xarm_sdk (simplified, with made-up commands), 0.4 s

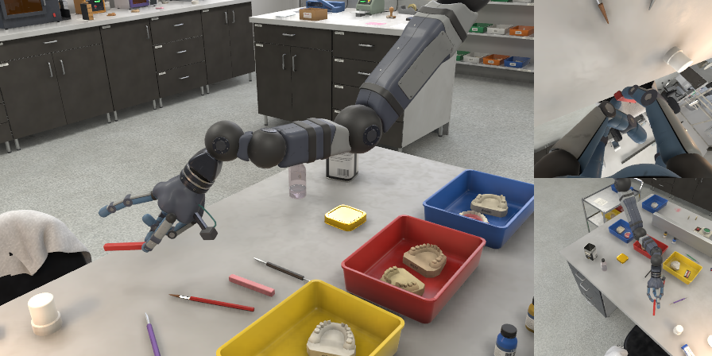R 573 -311 89, 45 -46 -77, 54 -55 64, 54, tips 0 28 101, 12 -2 148, 0 98 141, -13 -2 148. Camera 1025 466 600, -64 -64 -41, -69 72 -5
arm.set_servo_cartesian([573.2, -310.8, 89.2, 140.2, -0.1, 44.5])
arm.set_gripper_position(306)
arm.move_thumb(0.0, 28.0, 101.1)
arm.move_index(11.7, -2.2, 148.5)
arm.move_middle(0.0, 98.0, 140.7)
arm.move_ring(-12.8, -2.3, 148.4)

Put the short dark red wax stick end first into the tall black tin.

arm.set_servo_cartesian([573.7, -310.6, 127.1, 140.2, -0.1, 44.5])
arm.set_gripper_position(308)
arm.move_thumb(0.0, 27.9, 100.2)
arm.move_index(6.6, -1.7, 145.9)
arm.move_middle(0.0, 98.6, 140.8)
arm.move_ring(-7.0, -2.7, 145.9)
